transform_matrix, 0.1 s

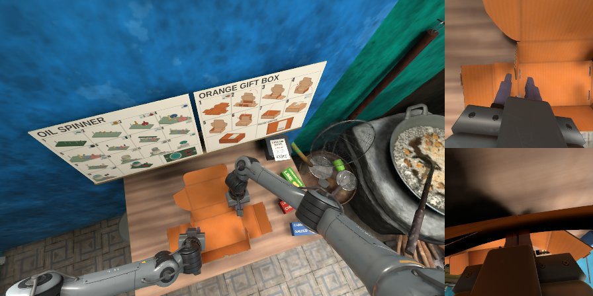R 319 -109 899, -35 -3 -94, 6 -100 0, 7. L 261 102 946, 39 1 -92, -15 -99 -8, 30. Base. Head -12 66. Camera 218 -12 1843, 40 -8 -91, -21 -98 0
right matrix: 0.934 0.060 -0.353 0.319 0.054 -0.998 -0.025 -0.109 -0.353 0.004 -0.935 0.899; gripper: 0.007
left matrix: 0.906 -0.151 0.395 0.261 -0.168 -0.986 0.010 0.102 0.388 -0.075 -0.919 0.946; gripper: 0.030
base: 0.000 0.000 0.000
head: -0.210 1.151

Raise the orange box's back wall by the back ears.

right matrix: 0.965 0.060 -0.257 0.314 0.058 -0.998 -0.015 -0.111 -0.257 0.000 -0.966 0.898; gripper: 0.000
left matrix: 0.847 -0.438 0.301 0.243 -0.452 -0.892 -0.028 0.100 0.280 -0.113 -0.953 0.956
